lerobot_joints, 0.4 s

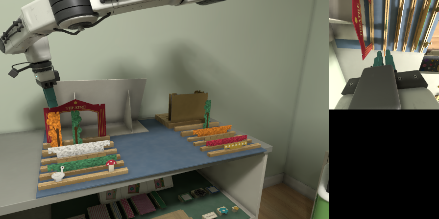R joints -64 77 101 65 -92 -77 104, 827 233 211, -4 -16 -99, -97 24 0, 12. Torso joints 604. Base. Camera -15 637 427, 59 -76 -26, -78 -62 3
{"j1.pos": -64.5, "j2.pos": 76.9, "j3.pos": 101.1, "j4.pos": 64.7, "j5.pos": -92.3, "j6.pos": -76.5, "j7.pos": 103.9, "grip.pos": 12, "t1.pos": 604.3, "forward.pos": 0.0, "left.pos": 0.0, "turn_left.pos": 0.0}

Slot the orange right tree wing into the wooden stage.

{"j1.pos": -62.2, "j2.pos": 75.4, "j3.pos": 102.6, "j4.pos": 60.6, "j5.pos": -91.9, "j6.pos": -76.5, "j7.pos": 118.6, "grip.pos": 12, "t1.pos": 604.0, "forward.pos": -0.2, "left.pos": 0.1, "turn_left.pos": 0.0}
